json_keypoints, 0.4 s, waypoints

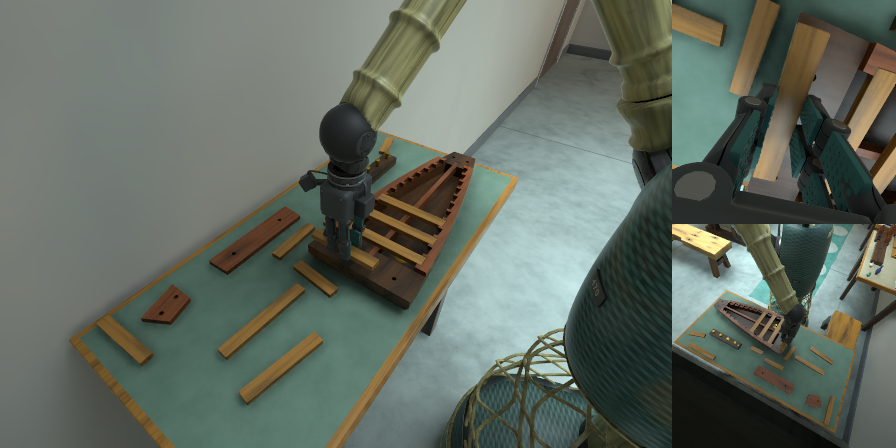R 621 -15 92, 1 0 -100, -34 -94 0, 23. Base. Camera 492 467 587, 22 -71 -67, -96 -29 0
{"arm": {"points": [619.9, -14.7, 212.2, 628.7, 5.6, 92.3, 613.8, -35.1, 92.2]}, "base": [0.0, 0.0, 0.000]}

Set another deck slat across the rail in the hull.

{"arm": {"points": [548.0, -151.4, 218.2, 552.1, -142.7, 98.2, 545.1, -161.8, 98.3]}, "base": [0.1, 0.0, 0.000]}
